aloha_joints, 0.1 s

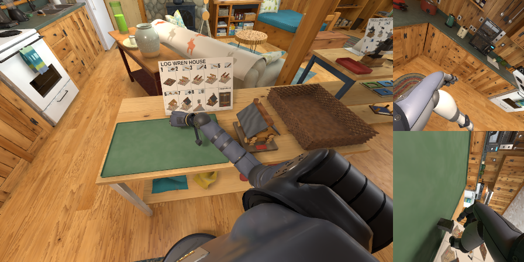R joints 13 25 -7 97 33 -43 -74, 653 -322 58, 72 -38 -58, 47 88 0, 25, tips 16 19 124, 16 75 126, 6 43 74, -10 40 66, -21 39 60. L joints -37 100 77 129 63 -104 160, 485 384 507, 89 -7 -45, 6 -96 28, 96, tips 15 12 123, 21 -106 124, 4 -106 125, -13 -107 122, -28 -104 102. Torso joints 710. Base. Head -36 48. Camera 134 -76 622, 53 -37 -76, -58 -81 -1
[-0.647, 1.751, 1.345, 2.260, 1.093, -1.818, 2.786, 1.00, 0.015, 0.012, 0.123, 0.021, -0.106, 0.124, 0.004, -0.106, 0.125, -0.013, -0.107, 0.122, -0.028, -0.104, 0.102, 0.231, 0.440, -0.123, 1.688, 0.574, -0.759, -1.298, 0.26, 0.016, 0.019, 0.124, 0.016, 0.075, 0.126, 0.006, 0.043, 0.074, -0.010, 0.040, 0.066, -0.021, 0.039, 0.060, 0.710, 0.000, 0.000, 0.000, -0.623, 0.839]

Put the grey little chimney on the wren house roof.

[-0.647, 1.750, 1.345, 2.260, 1.093, -1.819, 2.786, 1.00, 0.015, 0.012, 0.123, 0.021, -0.106, 0.124, 0.004, -0.106, 0.125, -0.013, -0.107, 0.122, -0.028, -0.104, 0.102, 0.219, 0.434, -0.130, 1.656, 0.578, -0.718, -1.316, 0.26, 0.016, 0.018, 0.124, 0.015, 0.075, 0.126, 0.006, 0.044, 0.074, -0.010, 0.040, 0.066, -0.021, 0.039, 0.060, 0.710, 0.000, 0.000, 0.000, -0.623, 0.839]
